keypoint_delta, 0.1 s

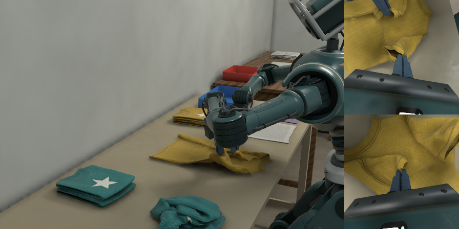R 246 637 1555, -14 94 -31, -83 -28 -48, 4. L 173 583 1423, 14 95 28, 46 18 -87, 2. Base. Camera 676, 0 30 95, 100 0 0

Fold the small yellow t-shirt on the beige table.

R503492495495499498503501502 L500500500502501496498499504 B500500500
